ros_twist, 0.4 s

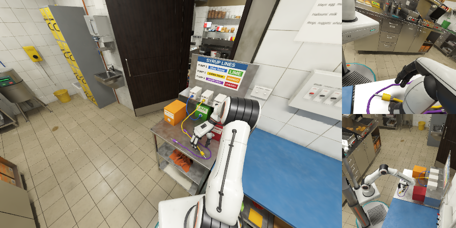R 486 -147 67, -24 -2 -97, -8 100 0, 56, tips 21 28 176, 34 105 178, 9 105 178, -14 57 94, -30 55 85. Base. Camera 26 144 795, 76 -10 -64, -14 -99 0

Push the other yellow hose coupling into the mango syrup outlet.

twist: {linear: {x: 0.007, y: 0.002, z: -0.002}, angular: {x: 0.05, y: -0.06, z: 0.10}}
gripper: {position: 0.056}
thumb: {thumb_x: 0.000, thumb_y: 0.000, thumb_z: 0.000}
index: {index_x: 0.000, index_y: 0.000, index_z: 0.000}
middle: {middle_x: 0.000, middle_y: 0.000, middle_z: 0.000}
ring: {ring_x: 0.000, ring_y: 0.000, ring_z: 0.000}
little: {little_x: 0.000, little_y: 0.000, little_z: 0.000}
cmd_vel: {linear: {x: 0.000, y: 0.000}, angular: {z: 0.000}}
